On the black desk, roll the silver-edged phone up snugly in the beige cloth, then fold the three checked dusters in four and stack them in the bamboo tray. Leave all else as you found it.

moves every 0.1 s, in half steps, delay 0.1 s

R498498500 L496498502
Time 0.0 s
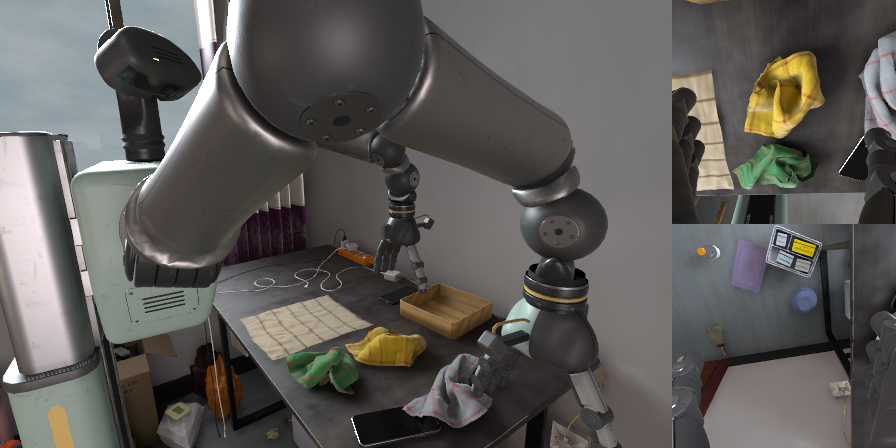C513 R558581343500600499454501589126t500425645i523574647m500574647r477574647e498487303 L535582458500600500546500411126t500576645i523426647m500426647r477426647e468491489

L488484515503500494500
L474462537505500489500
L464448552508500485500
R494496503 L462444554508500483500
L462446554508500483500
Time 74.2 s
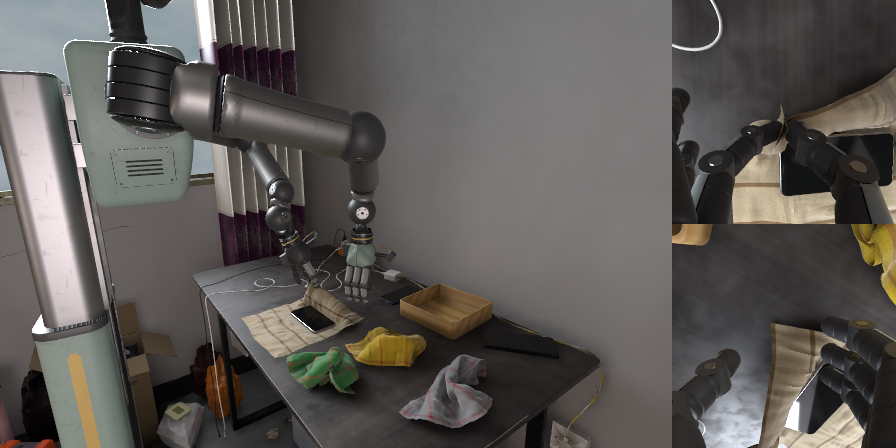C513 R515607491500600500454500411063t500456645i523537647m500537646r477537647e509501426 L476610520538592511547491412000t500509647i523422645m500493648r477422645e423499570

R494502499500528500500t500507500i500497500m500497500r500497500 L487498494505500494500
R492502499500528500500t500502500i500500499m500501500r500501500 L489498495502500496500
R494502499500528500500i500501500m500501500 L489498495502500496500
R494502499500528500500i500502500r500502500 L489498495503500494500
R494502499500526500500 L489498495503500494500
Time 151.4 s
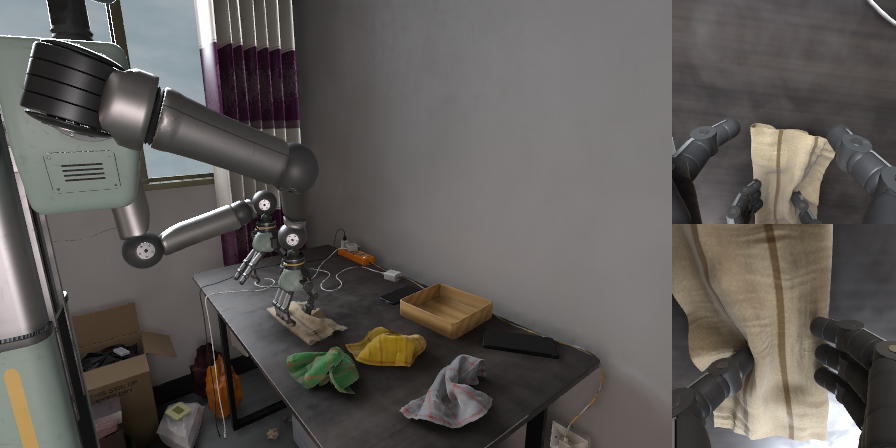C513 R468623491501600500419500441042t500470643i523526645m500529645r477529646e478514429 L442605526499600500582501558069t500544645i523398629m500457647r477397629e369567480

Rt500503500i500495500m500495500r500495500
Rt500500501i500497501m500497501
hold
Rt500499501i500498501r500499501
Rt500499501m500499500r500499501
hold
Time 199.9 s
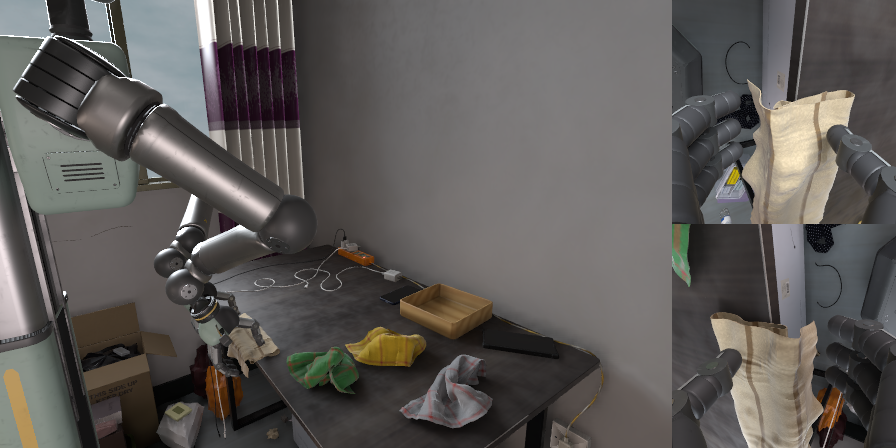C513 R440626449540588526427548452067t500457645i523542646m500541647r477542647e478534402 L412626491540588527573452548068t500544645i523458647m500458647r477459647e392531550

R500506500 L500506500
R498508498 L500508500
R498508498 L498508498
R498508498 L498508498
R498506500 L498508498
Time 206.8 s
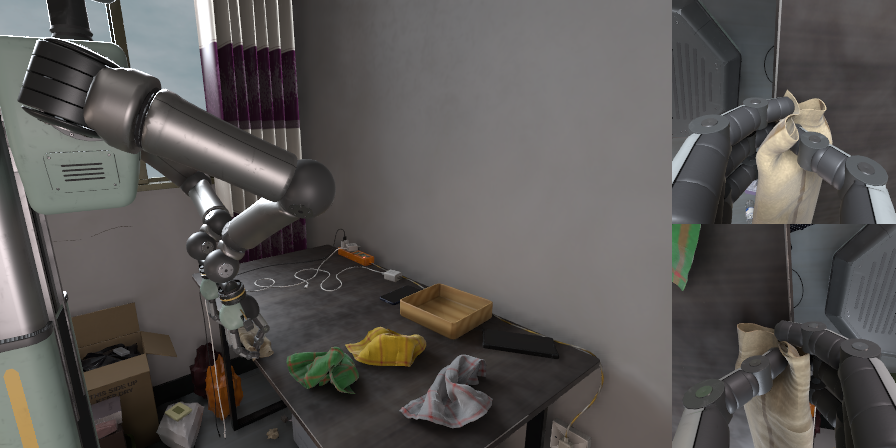C513 R444625452519597512419523446000t500494642i523502643m500512647r477505645e486520405 L417624494519597512582477553001t500508642i523498643m500489646r477494644e380533554

Ri500499500m500487496r500495498
R500498498
Ri500498499 Li500503499m500510496r500506498
Rt500512494i500498500m500486495r500494498 Lr500507498
Lt500489495
L498498500m500511496
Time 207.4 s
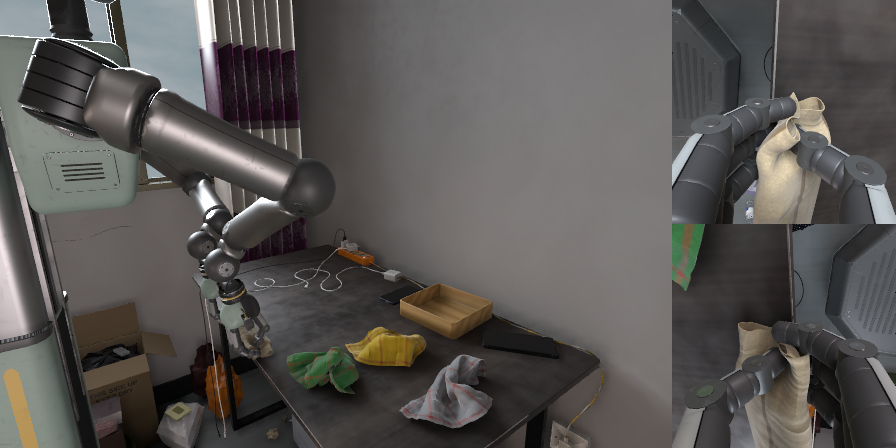C513 R445624452519597512419523446000t500494642i523500643m500512647r477504645e486520405 L417624494519597512582477553001t500507642i523500643m500488646r477495645e380533554

Rm500485495
Li500503499
Rr500494497
Rt500513493i500499499 Lr500507497
Lt500488494
hold
Rm500485494 Lm500512496
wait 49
R500494500 L500496500
R502490500 L502492500
R504488500 L504486500
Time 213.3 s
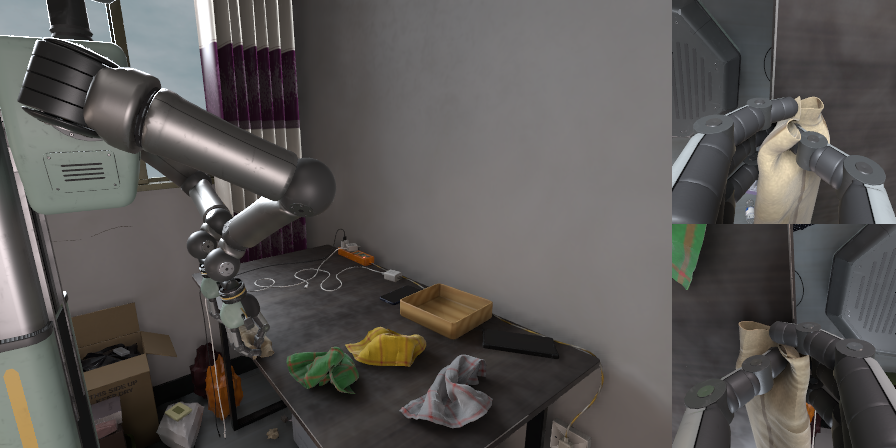C513 R445624452519597512419523446000t500494642i523499642m500512648r477503645e486520405 L417623494519597512582477553001t500507642i523501643m500489647r477495645e380533554

R506484503 L506482503
R508480503 L507480505
R507478505 L509478505500498502500
R509476505 L509476505e522486502
R511476505 L511476505e524480505
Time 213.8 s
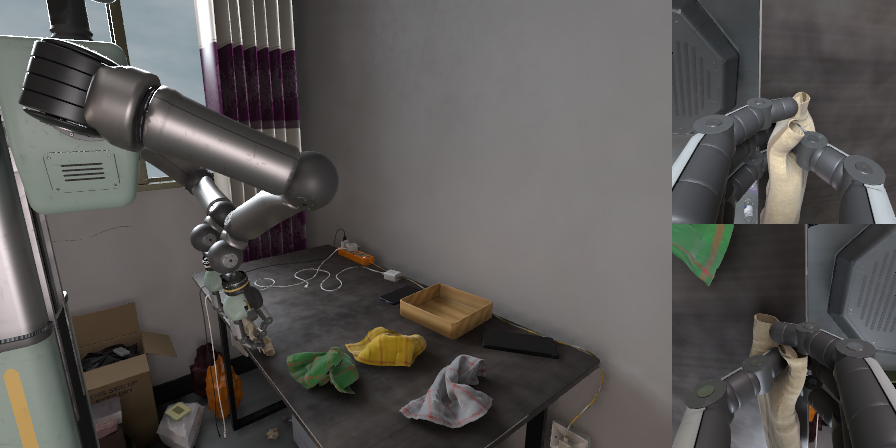C513 R447619454519597512419523446000t500494642i523499642m500512648r477503645e487516405 L420618495518598512581478554001t500507642i523501643m500488647r477495645e383530555

R513478506 L511476507e523478507
R511480507 L511478507e521476506
R513480508 L513480508502500498500e519478508
R515480510 L515482510e519476506
R515484508 L515484510e517474508
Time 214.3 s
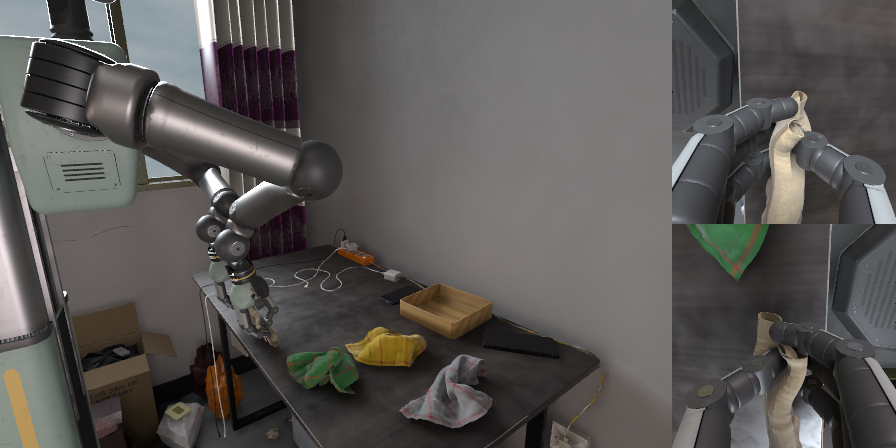C513 R451613456519597512419523446000t500494642i523499642m500512648r477502645e489512405 L424613498519597513581477554001t500507642i523501643m500488647r477495645e389524556

R517484510502500498500 L517482510e515474508
R517482510 L517482510500500498500e515474508
R515482508 L515482508e513476508
R513480508500500498500 L513480508502500498500e515476508
R513480508 L513480508502500498500e518474504
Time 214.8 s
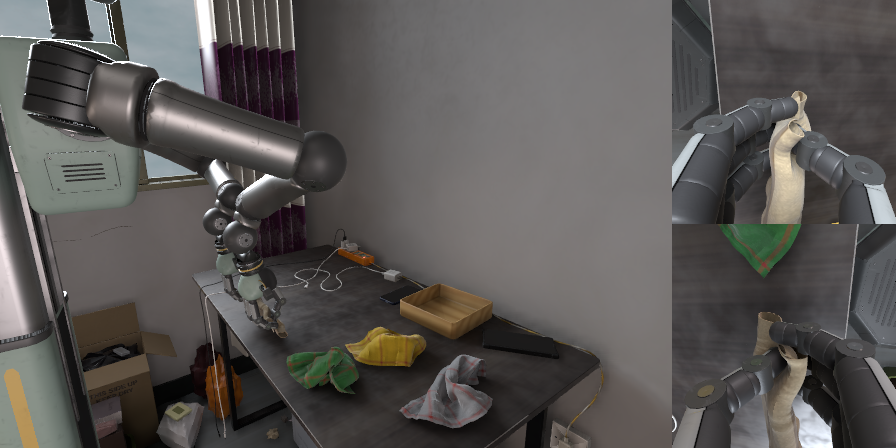C513 R456609459520597513419524446000t500494642i523499642m500512648r477502645e491508405 L428609501520597513581476553001t500507642i523501643m500488647r477495645e393518558

R511482507502500498500 L511482507e516474504
R507484505502502498500 L507484505500500498500e514474502
R506488503 L506486503e512476503
R504490502 L504490502e510480501
hold
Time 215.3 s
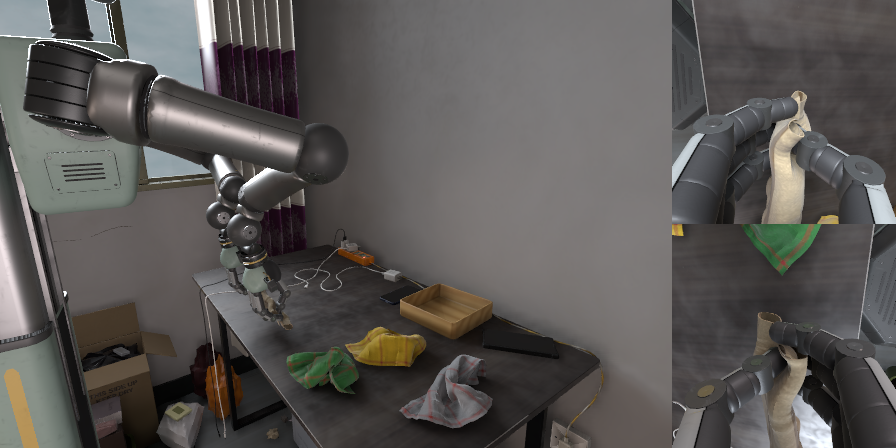C513 R458605461521597514419525447000t500494642i523499642m500512648r477502645e491506406 L431605503521597514581475553001t500507642i523501643m500488647r477495645e397511559

hold
hold
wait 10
R502498500 L500496500500500498500
R506496501 L504496502e506486501
R510496503502500498500 L509496505e512478499
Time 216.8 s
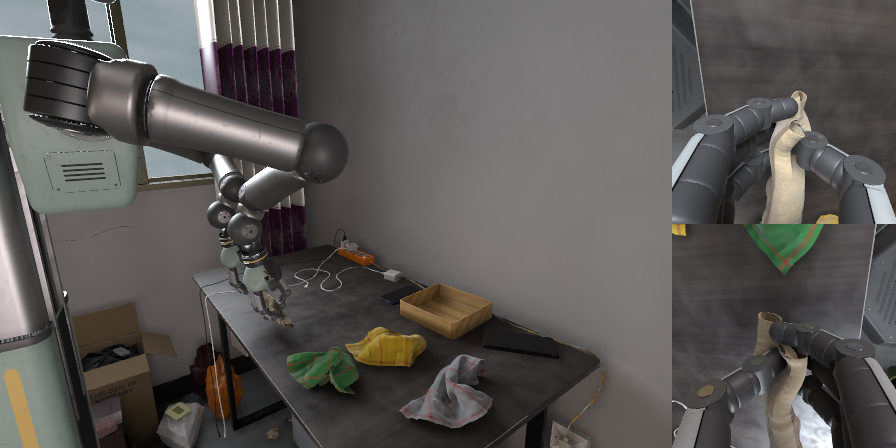C513 R459605461521597514419525447000t500494642i523499642m500512648r477502645e492506405 L431605503521597514581474553001t500507642i523501643m500488647r477495645e398510559

R513496506 L515496506502500498500e514480500
R519496508 L517496508e506488501
R523496511500498498500 L521494510e500490504
R525494513 L525494513500498498500e498492504
R526494515502500498500 L528494515502500496500e500492504
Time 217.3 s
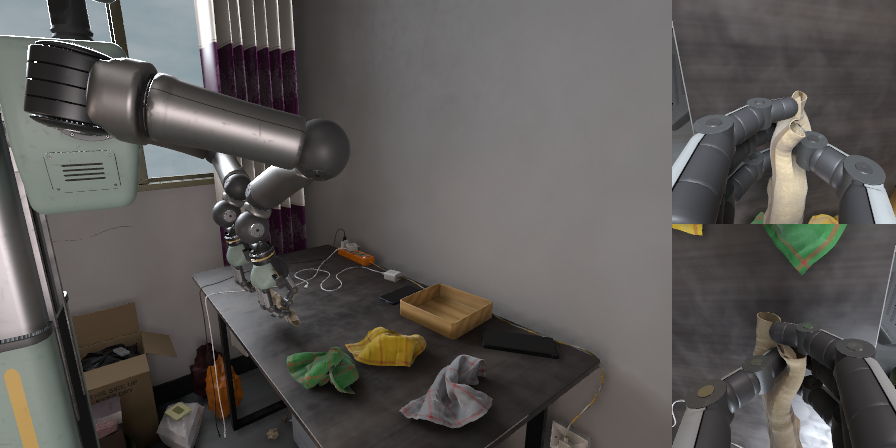C513 R464605464523596515420527447000t500494642i523499642m500512648r477502644e492504405 L436604506522596515581473553001t500507642i523501643m500488647r477495645e400506560

R532494516502500496500 L532494518502500496500
R538494518502500496500 L536494518
R542494521502500496500 L540494521502500496500
R544494523504500496500 L544494523503500494500
R544496523 L548494524
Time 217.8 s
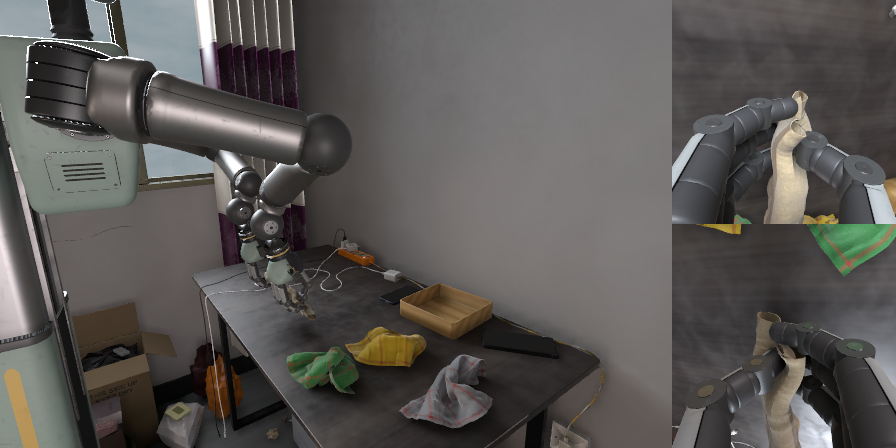C513 R474604470525595516421530447000t500494642i523499642m500512648r477502644e493502403 L447604512525595517580470552001t500507642i523501643m500488647r477495645e400504560

R548498524502500496500 L547496525502500496500
R549498526503500494500 L549498526503500494500
R549496528505500494500 L549498526503500492500
R547496525505500494500 L547496525503500494500
R547498525505500494500 L548496524505500494500
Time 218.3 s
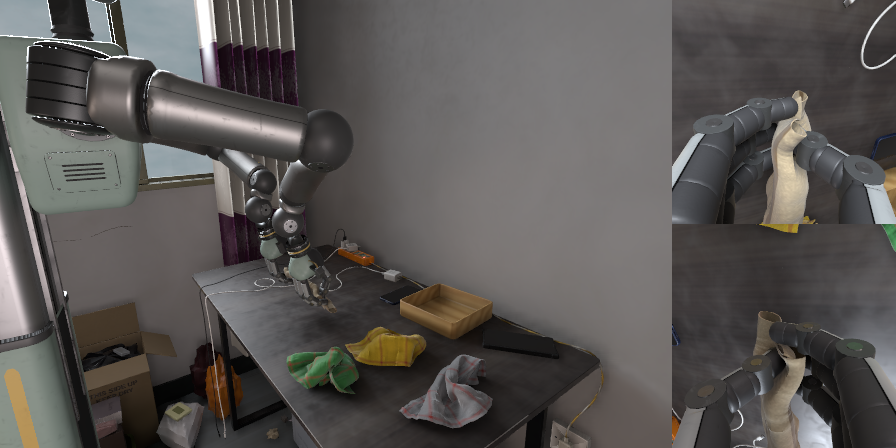C513 R488603478529594519422534448000t500494642i523499642m500512648r477502644e493501404 L461603519529594519578465552001t500507642i523501643m500488647r477495645e401503560

R547498525505500494500 L548496524505500494500
R549496526505500494500e499492512 L549496526503500494500
R549496526505500494500 L549496526503500494500
R549498526505500494500 L549498526503500492500
R547500525503500494500 L549498526503500492500
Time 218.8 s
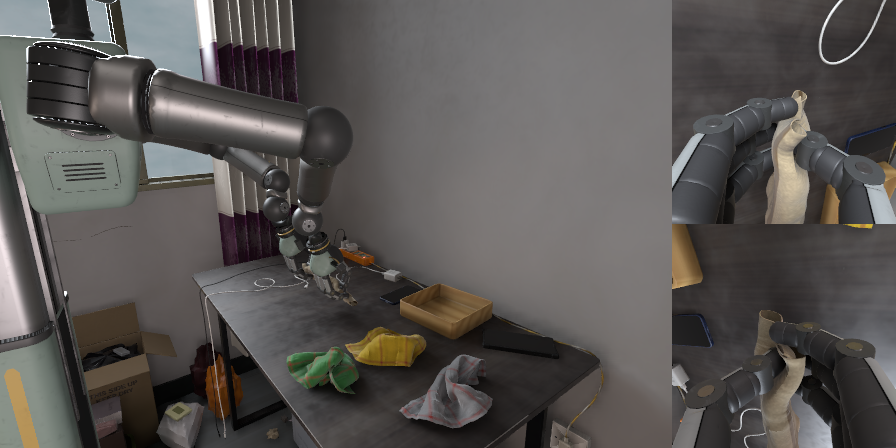C513 R502603485533592522424540449000t500494642i523499642m500512648r477502644e493500406 L474603527533592522577460550001t500507642i523501643m500488647r477495645e404503558

R545498525503500494500 L547498525505500494500
R547498525504500496500 L547498525505500494500
R549500526504500496500 L547500525
R547504527505500494500 L547502525503500494500
R545508527 L545506525503500494500
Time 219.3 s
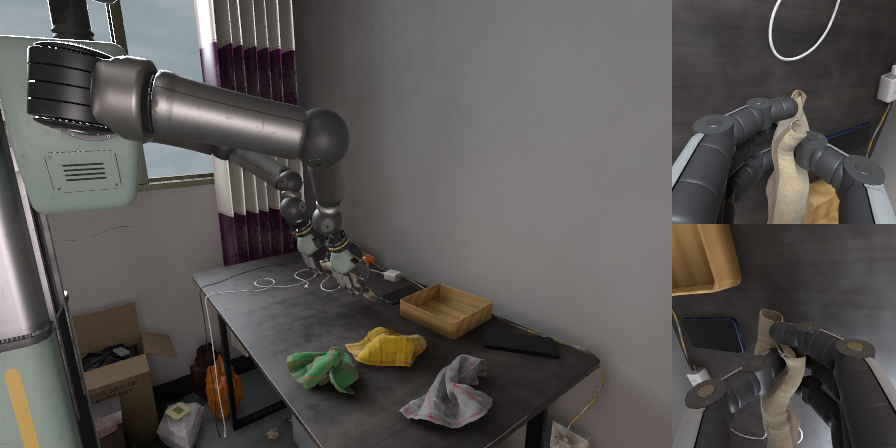C513 R516604493537590525425544450000t500494642i523499642m500512648r477502644e491501411 L488604535537590525575456549001t500507642i523501643m500489647r477495645e408503555

R540514523502500496500 L540514523502500496500
R534522518502500496500 L534524518502500496500
R515532508502500496500 L517532508
R500534498 L500534498
R487530490 L485530490
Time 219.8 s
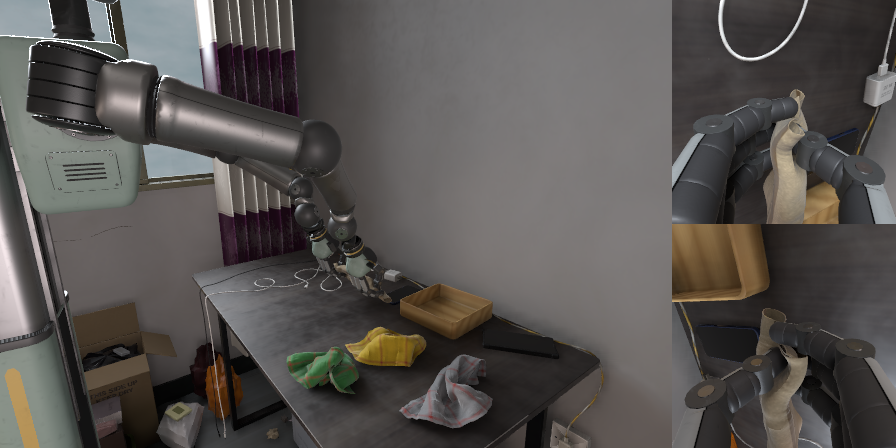C513 R524611498539588526427547451000t500494642i523499642m500512648r477501644e487506417 L497611540539588526574453548001t500507642i523501643m500489647r477495645e411507551

R478522485 L478522485
R476516483 L476516485
R479512486 L479512486
R483510488 L481510488
R485506488 L485506490
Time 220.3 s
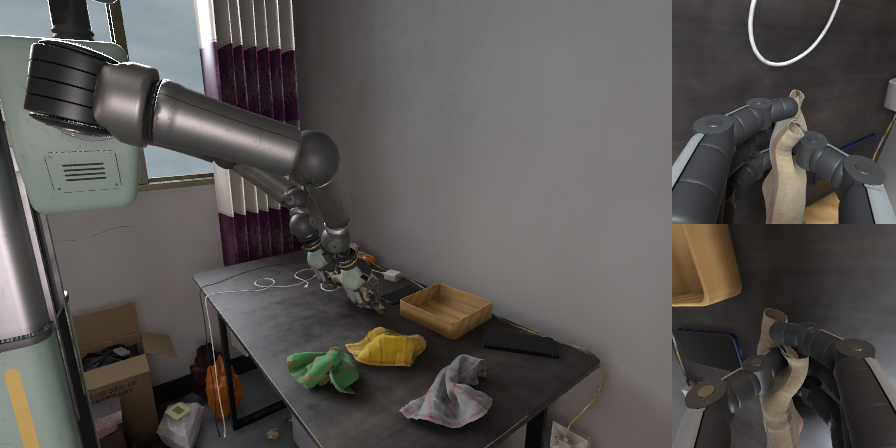C513 R520617495540588526427547451000t500494642i523499642m500512648r477501644e487509414 L492617536539588526574453548001t500507642i523501643m500489647r477495645e409510551

R487502488 L489502493
R491500491 L491500493
L493500495
L496498498
R498498498
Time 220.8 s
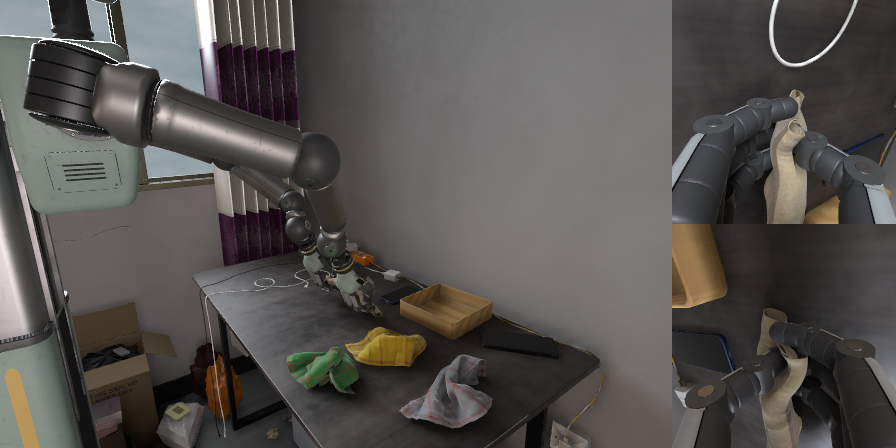C513 R517618493540588526427547451000t500494642i523499642m500512648r477501644e488509413 L490618535539588526574453548001t500507642i523501643m500489647r477495645e408511551

hold
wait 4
R498496496
hold
hold
hold
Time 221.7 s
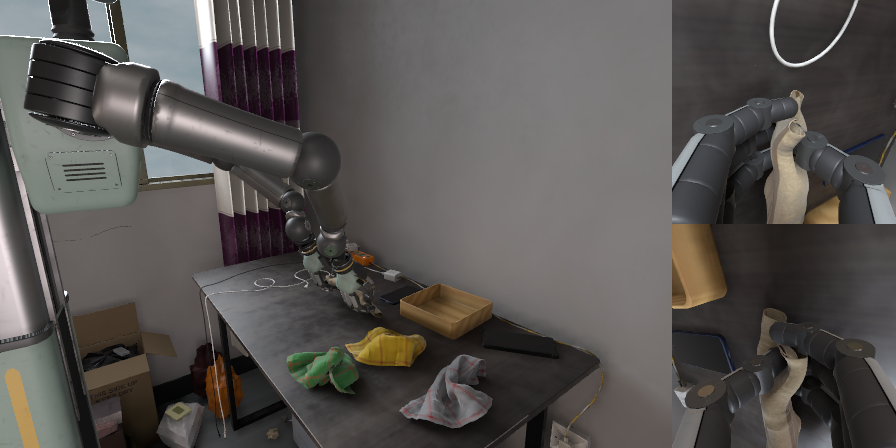C513 R517618493540588526427547451000t500494642i523499642m500512648r477501644e488509413 L490618535539588526574453548001t500507642i523501643m500489647r477495645e408511551

hold
R498500498 L496500498
R494502495 L494504495500500498500
R491506493 L491508493
R491508493e498504504 L489508493
R489510491502502498500e498504502 L487510492500498498500
R487510490 L487512490
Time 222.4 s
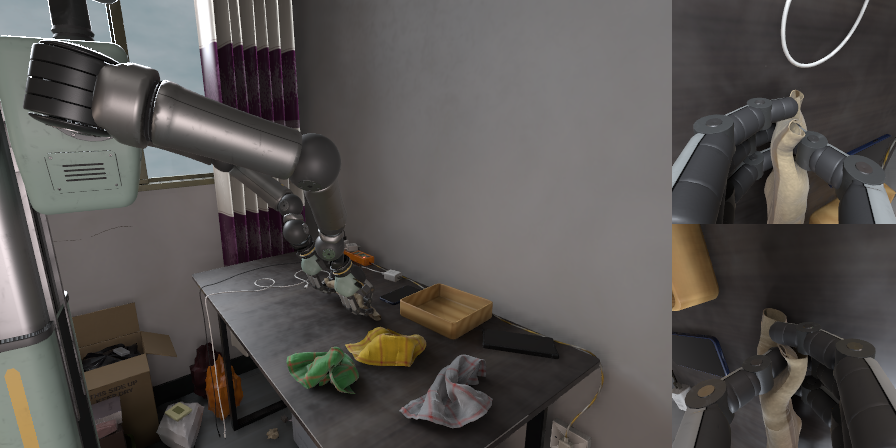C513 R515621492540588526427548452000t500494642i523499642m500512648r477501644e488510413 L488621533540588527573452549001t500507642i523501643m500489647r477495645e408513551

R485512488502500498500 L485512488500500498500
R483512488 L483510488502500496500
R483510488502500498500 L483508490
R483506488 L483508490
R483504488 L483506490
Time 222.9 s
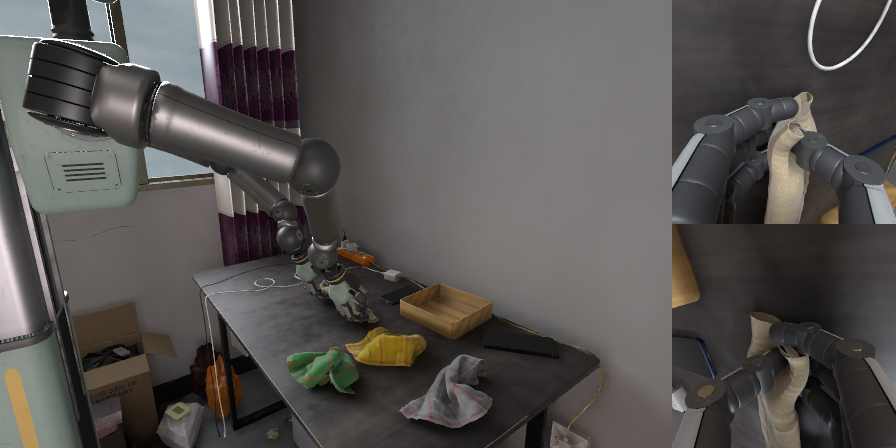C513 R512624489541587527427550452000t500494642i523499642m500512648r477501644e488512410 L484624531542587528572450548001t500507642i523501643m500488647r477496645e406515551

R487504490 L485504490
R489502493 L489502493
R491500493 L491500495
hold
hold
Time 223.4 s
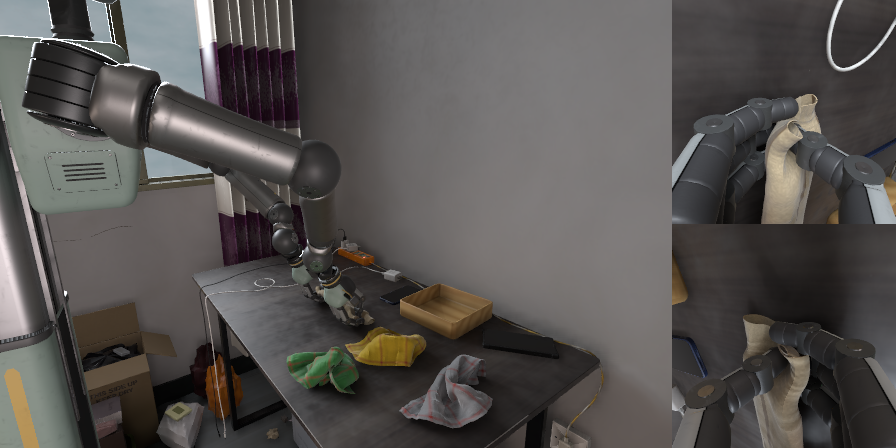C513 R509625488541587528427550452000t500494642i523499642m500512648r477501644e488513409 L482624529542587527572450548001t500507642i523501643m500488647r477496645e405515552

hold
Rt500511495i500501501m500487495r500498499 L498500498t500490495i500501500m500511496r500505498
R498498498500500498500t500502499i500507503m500493497r500504501 L496500496502502498500t500498499i500494502m500505498r500499500
R500496498t500493502i500514504m500500498r500511502 L498498498t500507502i500487503m500499499r500492501e508494497
Rt500494502i500510503m500498498r500508502 L500494500500500500500t500506503m500501500e508494497
R500494500t500490503i500509502m500502499r500509502 Lt500510503i500486503m500496500r500490501
Rt500494502i500503501m500501500 L498496498t500506502i500494502m500498501r500494501
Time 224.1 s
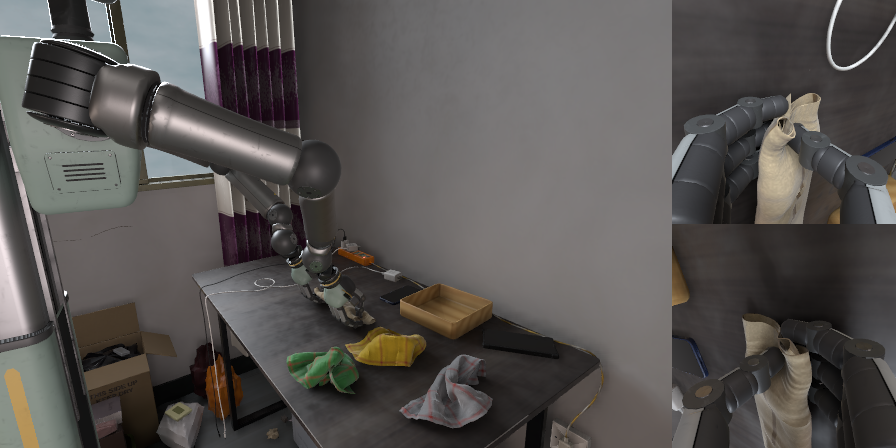C513 R510624488542586527428550452004t500490644i523510646m500511646r477510646e488513409 L482624529542586528572450547005t500511644i523490646m500488647r477489646e406515552

R498494498t500493501i500506501m500505501r500508501 L496494498t500506501i500494501m500495500r500493500
R496494498t500498500i500502500m500502500r500504500 L496494498t500502500i500499500m500499500r500497500
R494494495t500496500i500505500m500505500r500506499 L494494495t500504500i500497500m500496500r500494500
R493494495t500499500i500501500m500501500r500501499 L494494495t500501500i500499500m500499500r500498500
R493494495t500496500i500505500m500504500r500504499 L493494495t500504500i500496500m500496500r500497500
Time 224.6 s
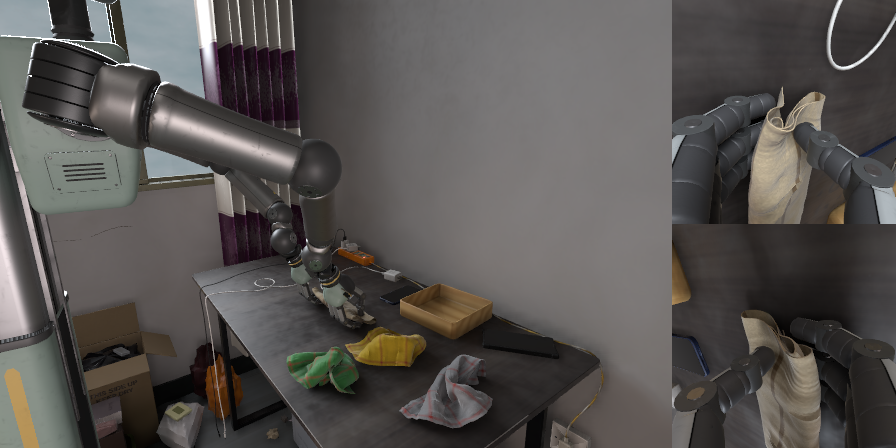C513 R509623487542586528428550452015t500483645i523515646m500516647r477520647e488512408 L481624529542586528572450547016t500518645i523483647m500484647r477480647e405514552

R493496493t500498500i500502500m500502500r500500499 L491494493t500502500i500499500m500499500r500502500
R491496493t500495500i500505500m500505500r500503499 L491496493t500505500i500496500m500496500r500499500
R489494491t500498500i500502500m500502500r500500499 L491496493t500501500i500499500m500499500r500502500
R489492493t500495500i500504500m500504500r500503500 L489494493t500504500i500496500m500496500r500498500
R489492493t500498500i500502500m500501500r500500499 L489492493t500501500i500499500m500499500r500500499
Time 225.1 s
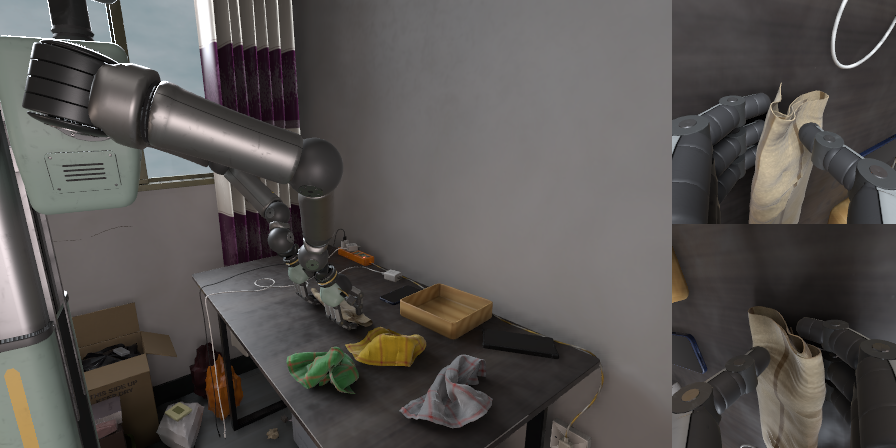C513 R507622486542586527428550452024t500479645i523520647m500520647r477524646e489512407 L479623527542586528572450547024t500522645i523480647m500480647r477479647e404514553

R489492493t500495500i500505500m500504500r500503500 L489492493t500504500i500496500m500496500r500496500
R491490493t500498500i500502500m500502500r500500499 L491490493t500501500i500500499m500499500r500499500
R489488493t500495500i500504500m500505500r500503500 L491488493t500504500i500496500m500496500r500496500
R489484493t500498500i500501500m500502500r500501500 L489486493t500501500i500499500m500499500r500499500
R491480491t500496500i500504500m500504500r500503500 L489480493t500504500i500496500m500496500r500496500
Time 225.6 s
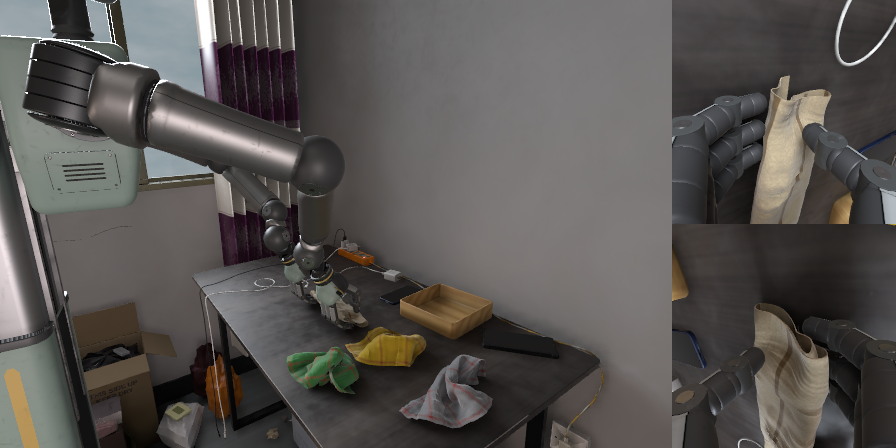C513 R504620484542586528428550452032t500474645i523524647m500524647r477527646e490510405 L476621526542586528572450547030t500525645i523477647m500477647r477476647e403514554

R489474493t500493500i500507500m500507500r500506500 L489474493t500507500i500493500m500494500r500494500
R489466493t500490500i500510500m500510500r500510500 L489466493t500510500i500490500m500491500r500491500
R489460491t500489500i500511500m500511500r500513500 L489462493t500511500i500489500m500489500r500489500
R487458490r500508500 L487458492t500510500i500491500m500491500r500491500
R485456490r500502500e509476493 L485456490
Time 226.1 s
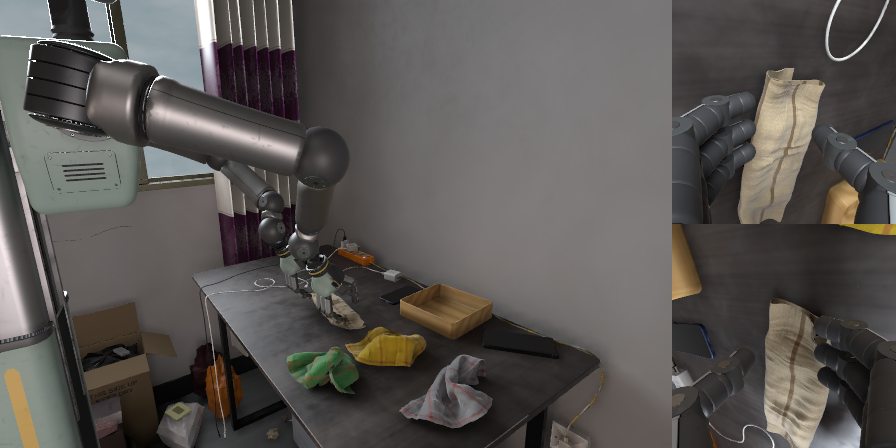C513 R501612482542586528428550452053t500464645i523535647m500535647r477539647e492506402 L473612524542586528572450547050t500535645i523466647m500467647r477466647e401510557

R487454490r500498500e509474495 L487452490
R489454491 L487454490
R489458493 L489458491
R489462493 L489462493
R491468493 L491468495
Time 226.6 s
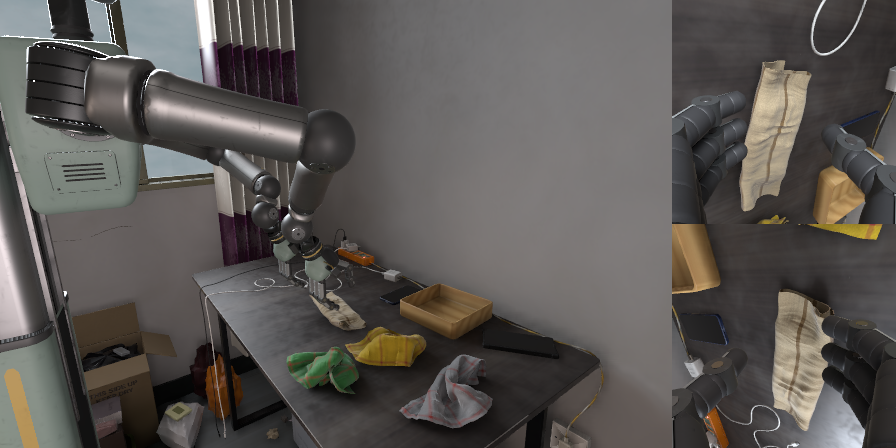C513 R498600480542586528428550452059t500461645i523537647m500538647r477539647e494500399 L470600522542586527572449547059t500540645i523462647m500463647r477463647e400506559

R493474495 L493474495
R494482495 L494482495
R496488498 L496488496
hold
hold
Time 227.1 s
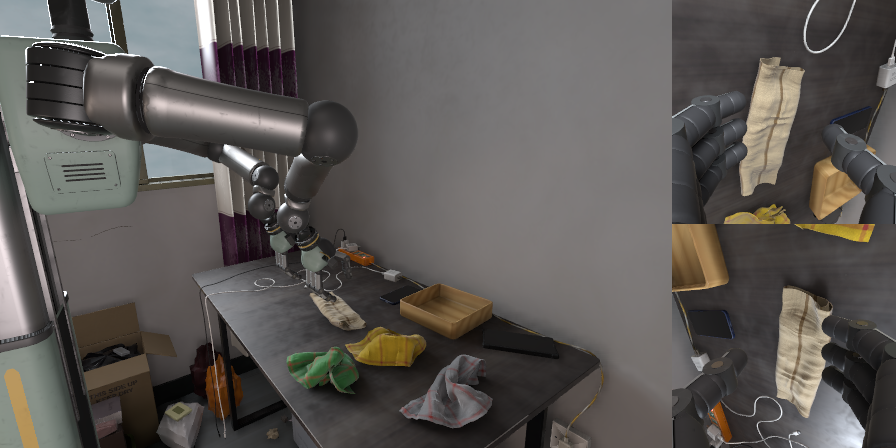C513 R497595479542586528428550453059t500461645i523537647m500538647r477539647e495498399 L469595521542586528572450547059t500540645i523462647m500463647r477463647e401505559

hold
hold
R499496492 L499498494498500500500
R502494482500500502500 L500498486496502502500e504496498
R503492474502498504500 L498498480494502501500e504496498
R504492466502498504500 L499498474492502501500e504498498
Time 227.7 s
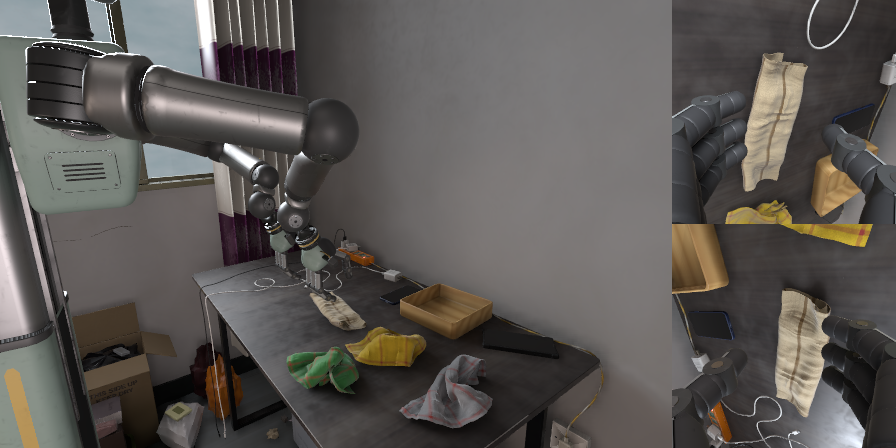C513 R497594477541587528427549452059t500461645i523537647m500538647r477539647e496497395 L469595519542587525573451548059t500540645i523462647m500463647r477462647e401504559

R505490458501498506500 L500498466488502501500
R507490453501498506500 L501498460486504500500
R509488443501498506500 L499498454484504502500
R509486435501498508500 L500498448481504504500
R510484431501498510500e497476419 L500500444479504504500
